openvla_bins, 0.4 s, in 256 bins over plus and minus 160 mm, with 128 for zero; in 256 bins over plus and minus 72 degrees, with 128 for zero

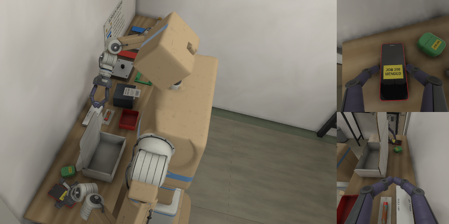R -350 -33 1391, -24 97 -1, -97 -24 4, 0, tips 0 -6 145, 0 7 146. L -454 364 1236, -63 27 73, 45 -64 62, 62, tips 0 38 146, 0 -40 146. Base. Camera 1242, 13 -64 -76

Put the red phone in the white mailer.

128 128 128 128 128 128 0 128 128 128 128 128 128 128 128 128 128 128 128 79 128 116 125 128 146 123 128 128 128
